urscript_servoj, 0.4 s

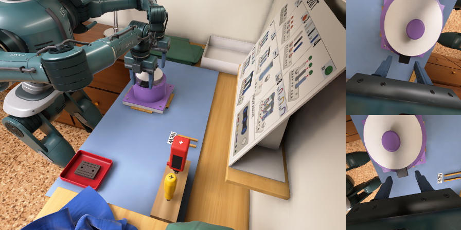R joints 102 4 -97 92 101 -82 -4, 395 69 147, 1 1 -100, 100 0 1, 61. L joints 86 57 -79 119 92 -98 -28, 394 229 147, -1 0 -100, -100 -2 1, 59. Torso joints 389. Base. Camera 662 -544 654, -15 68 -71, 96 28 7
servoj([1.7811, 0.0662, -1.7012, 1.6004, 1.7714, -1.4397, -0.0614]) # right
rq_move(114) # right
servoj([1.4932, 0.9980, -1.3739, 2.0690, 1.6012, -1.7124, -0.4835]) # left
rq_move(118) # left
set_torso([0.389])
set_base([0.000, 0.000, 0.0000])

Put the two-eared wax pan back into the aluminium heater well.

servoj([1.8666, 0.3111, -1.6703, 1.7738, 1.8345, -1.4970, 0.0302]) # right
rq_move(71) # right
servoj([1.5811, 1.0239, -1.3135, 2.0125, 1.6968, -1.8120, -0.3395]) # left
rq_move(71) # left
set_torso([0.388])
